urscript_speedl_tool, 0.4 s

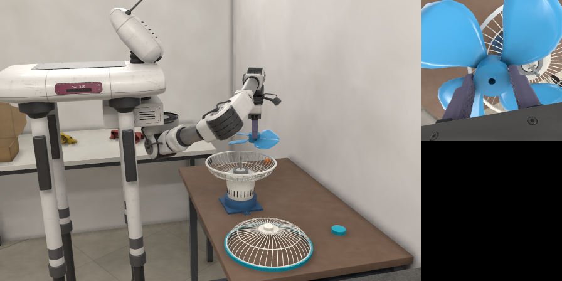R 169 438 1552, 1 100 1, -13 1 -99, 45. Base. Camera 710, 0 29 96, 100 1 0

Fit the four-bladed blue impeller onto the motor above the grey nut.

speedl(in_tool([-0.098, 0.158, 0.054, 0.01, 0.02, 0.16]), a=5)
rq_move(174)
set_base([0.000, 0.000, 0.000])
